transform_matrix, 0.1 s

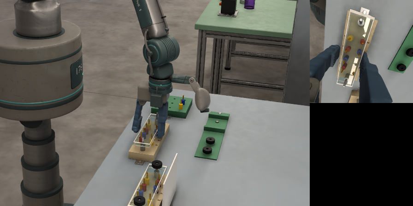R 482 -332 43, 0 0 -100, 99 -14 0, 56. Camera 601 -1638 752, -9 90 -43, 99 11 3
matrix: 0.143 0.990 0.001 0.482 0.990 -0.143 -0.003 -0.332 -0.003 0.001 -1.000 0.043; gripper: 0.056

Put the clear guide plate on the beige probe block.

matrix: 0.143 0.990 0.002 0.482 0.990 -0.143 -0.004 -0.332 -0.004 0.002 -1.000 0.064
